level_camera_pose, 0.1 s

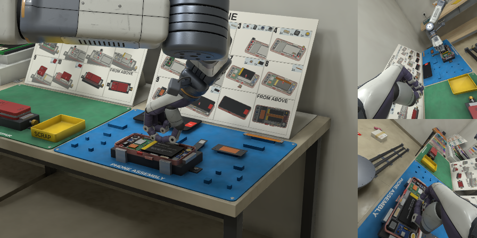R -41 521 1202, 0 100 0, -85 0 53, 0, tips 18 40 107, 19 52 108, 6 43 73, -10 41 65, -22 39 59. L -343 295 1519, 17 98 -11, -94 20 29, 0, tips 14 -39 123, 22 -48 125, 4 -49 124, -12 -51 122, -28 -53 110. Base. Camera 561, 0 36 93, 100 1 0
R490630551500600500415500553000t500500500i500500500m500500500r500500500l500500500 L414574630517598489406520529000t500500500i500500500m500500500r500500500l500500500 B500500500

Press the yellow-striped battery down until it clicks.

R490634551500600500415500553000t501501498i501497498m500500497r500500497l501500498 Lt500497499i501497500
